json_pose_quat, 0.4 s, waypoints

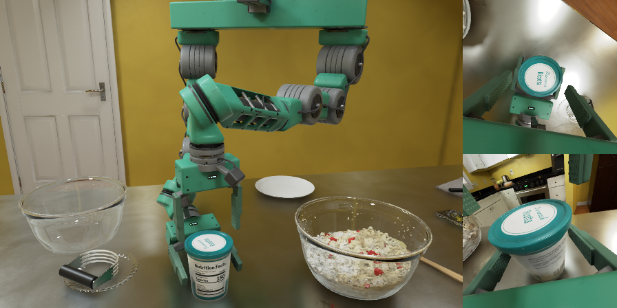R 632 43 56, 72 65 -25, 67 -74 0, 104. L 623 37 144, -1 0 -100, 67 -74 -1, 104. Base. Camera 1222 274 488, -91 -29 -29, -31 95 0
{"right": {"position": [0.632, 0.043, 0.056], "rotation": [0.220, -0.739, -0.284, -0.569], "gripper": 0.104}, "left": {"position": [0.623, 0.037, 0.144], "rotation": [0.003, -0.933, -0.360, 0.002], "gripper": 0.104}, "base": [0.000, 0.000, 0.000]}

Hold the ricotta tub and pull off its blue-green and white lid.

{"right": {"rotation": [0.220, -0.741, -0.284, -0.567], "gripper": 0.064}, "left": {"position": [0.623, 0.036, 0.145], "rotation": [0.001, -0.932, -0.361, 0.001]}}
